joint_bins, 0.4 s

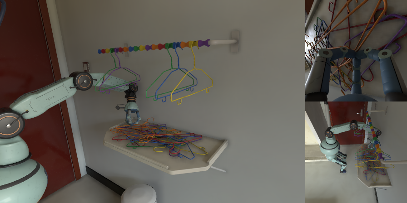R joints 7 56 49 -23 90 -30, 543 -166 38, -43 -36 -83, 76 37 -54, 1, tips 0 -9 133, 5 5 134, -7 6 133. Torso joints 247. Base. Camera -210 -975 490, 74 62 -27, 62 -78 -7

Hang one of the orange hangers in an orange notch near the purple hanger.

119 81 194 108 100 158 0 128 129 127 126 127 126 130 127 126 128 128 128 128
